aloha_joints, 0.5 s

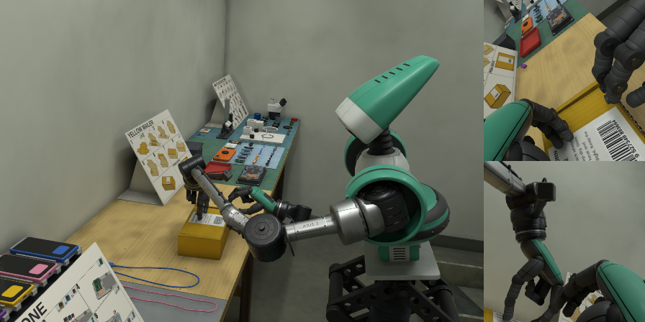R joints 11 17 -48 128 107 56 -104, 494 -32 917, 89 4 -45, 45 -14 88, 16, tips 15 31 124, 23 62 125, 6 62 125, -10 40 66, -22 39 60. L joints 80 17 -54 71 82 -80 -40, 592 -13 886, 0 1 -100, -12 99 1, 36, tips 15 -21 124, 24 -73 126, 6 -72 125, -10 -41 66, -21 -39 59. Torso joints 178. Base. Camera 216 1262 1540, 18 -92 -33, -98 -21 6
[1.389, 0.293, -0.945, 1.231, 1.429, -1.388, -0.692, 0.38, 0.015, -0.021, 0.124, 0.024, -0.073, 0.126, 0.006, -0.072, 0.125, -0.010, -0.041, 0.066, -0.021, -0.039, 0.059, 0.198, 0.305, -0.832, 2.235, 1.862, 0.984, -1.817, 0.17, 0.015, 0.031, 0.124, 0.023, 0.062, 0.125, 0.006, 0.062, 0.125, -0.010, 0.040, 0.066, -0.022, 0.039, 0.060, 0.178, 0.000, 0.000, 0.000]

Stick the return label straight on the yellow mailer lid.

[1.356, 0.355, -0.942, 1.391, 1.401, -1.388, -0.559, 0.40, 0.015, -0.021, 0.124, 0.024, -0.073, 0.126, 0.006, -0.076, 0.126, -0.010, -0.041, 0.066, -0.021, -0.039, 0.059, 0.137, 0.383, -0.803, 2.338, 1.879, 0.988, -1.824, 0.45, 0.015, 0.018, 0.124, 0.023, 0.076, 0.125, 0.006, 0.077, 0.125, -0.010, 0.040, 0.066, -0.021, 0.039, 0.060, 0.178, 0.000, 0.000, 0.000]
